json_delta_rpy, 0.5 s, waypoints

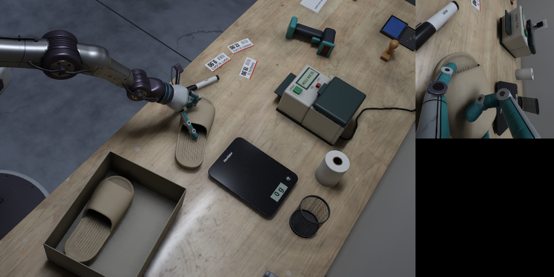R 500 513 68, 56 65 -52, 82 -33 46, 99, tips 0 -57 127, -15 -9 80, -81 47 107. Camera 880 -317 1230, -21 53 -82, 81 57 16

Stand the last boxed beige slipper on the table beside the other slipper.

{"arm": {"position": {"x": 0.8, "y": -0.6, "z": 26.5}, "rotation": {"roll": 0.0, "pitch": 0.0, "yaw": 0.2}, "grip": 0.92, "thumb": {"thumb_x": 0.0, "thumb_y": -16.2, "thumb_z": -7.1}, "index": {"index_x": 0.2, "index_y": -0.5, "index_z": 0.4}, "middle": {"middle_x": 0.5, "middle_y": -0.2, "middle_z": 0.3}}}
